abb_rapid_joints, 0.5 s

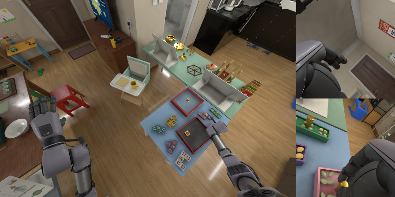R joints -9 32 59 -6 -52 98, 273 -659 48, 0 0 -100, 0 -100 0, 7, tips 15 36 124, 21 58 126, 5 58 125, -11 40 61, -27 37 55. L joints -8 11 137 -27 -37 19, 483 344 550, 82 33 -46, -51 6 -86, 96, tips 15 12 123, 26 -105 124, 5 -106 125, -16 -106 122, -40 -102 103. Torso joints 648. Base. Camera 223 -15 963, 47 -11 -88, -23 -97 0
T_ROB_R: MoveAbsJ [-8.6,32.2,58.9,-6.5,-52.2,98.4], vmax, fine, tool0;
T_ROB_R: g_MoveTo 6.6;
T_ROB_R: Set_thumb [14.5,36.3,124.1];
T_ROB_R: Set_index [21.4,58.1,125.8];
T_ROB_R: Set_middle [5.0,57.6,125.0];
T_ROB_R: Set_ring [-11.4,40.0,61.0];
T_ROB_R: Set_little [-27.1,37.3,55.4];
T_ROB_L: MoveAbsJ [-7.7,11.5,137.1,-27.3,-36.6,19.1], vmax, fine, tool0;
T_ROB_L: g_MoveTo 96.0;
T_ROB_L: Set_thumb [15.0,12.0,123.1];
T_ROB_L: Set_index [25.9,-105.4,124.4];
T_ROB_L: Set_middle [5.0,-106.2,125.3];
T_ROB_L: Set_ring [-16.1,-106.3,121.7];
T_ROB_L: Set_little [-39.7,-102.0,103.2];
Set_torso [648.5];
Set_base [0.0,0.0,0.0];

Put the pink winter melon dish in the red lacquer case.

T_ROB_R: MoveAbsJ [-18.7,33.3,80.7,-5.5,-68.9,106.2], vmax, fine, tool0;
T_ROB_R: g_MoveTo 0.0;
T_ROB_R: Set_thumb [17.9,58.8,115.1];
T_ROB_R: Set_index [20.4,44.7,120.3];
T_ROB_R: Set_middle [5.0,47.2,119.5];
T_ROB_R: Set_ring [-11.5,41.5,56.2];
T_ROB_R: Set_little [-27.1,38.4,52.3];
T_ROB_L: MoveAbsJ [-7.8,11.6,137.0,-27.3,-36.7,19.3], vmax, fine, tool0;
Set_base [0.1,0.1,0.0];
